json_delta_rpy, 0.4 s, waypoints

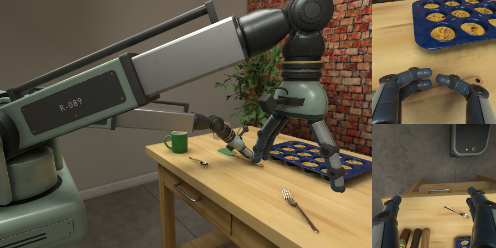R 457 -525 244, 0 0 -100, 0 100 0, 126, tips 0 -75 146, 12 74 147, -12 74 147. L 882 -22 15, 71 -16 -68, -27 -96 -6, 6, tips 0 12 129, 12 -11 130, -12 -11 130. Camera 82 -785 421, 51 83 -23, 85 -53 -2

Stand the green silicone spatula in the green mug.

{"left": {"position": {"x": -72.8, "y": 15.4, "z": -0.1}, "thumb": {"thumb_x": 0.0, "thumb_y": -0.3, "thumb_z": 0.1}, "index": {"index_x": 0.0, "index_y": -0.5, "index_z": 0.2}, "middle": {"middle_x": 0.0, "middle_y": -0.4, "middle_z": 0.2}}}
